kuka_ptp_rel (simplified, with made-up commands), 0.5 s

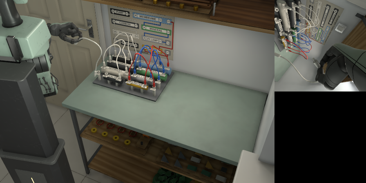R joints -31 31 104 -94 -110 -36, 539 13 414, -40 -88 -24, 91 -41 0, 0, tips 22 47 130, 25 64 130, 8 54 75, -13 51 67. Torso joints 709. Base. Camera -783 -624 1249, 74 18 -65, 21 -98 -4

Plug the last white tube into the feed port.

PTP_REL {A1 -0.01, A2 0.06, A3 0.02, A4 -0.04, A5 0.00, A6 -0.09}
SET_torso({t1 -44.3})
